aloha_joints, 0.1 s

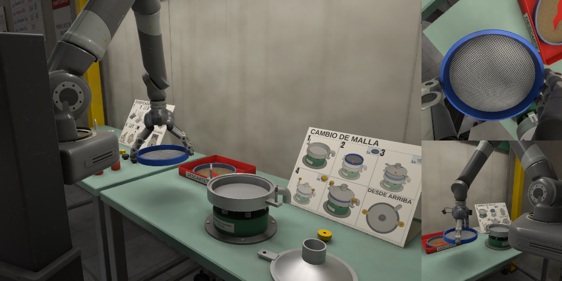R joints 27 31 31 123 -41 37 76, 504 0 178, 2 -2 -100, 54 -84 2, 152, tips 0 -108 165, 30 106 168, 0 110 165, -30 107 167. Torso joints 866. Base. Camera -536 -652 542, 89 38 -25, 39 -92 -2
[0.463, 0.541, 0.540, 2.155, -0.722, 0.653, 1.319, 1.00, 0.000, -0.108, 0.165, 0.030, 0.106, 0.168, 0.000, 0.110, 0.165, -0.030, 0.107, 0.167, 0.866, 0.000, 0.000, 0.000]

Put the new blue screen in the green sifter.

[0.659, 0.467, 0.608, 2.191, -0.666, 0.697, 1.037, 1.00, 0.000, -0.084, 0.176, 0.030, 0.093, 0.174, 0.000, 0.093, 0.173, -0.030, 0.096, 0.172, 0.866, 0.000, 0.000, 0.000]
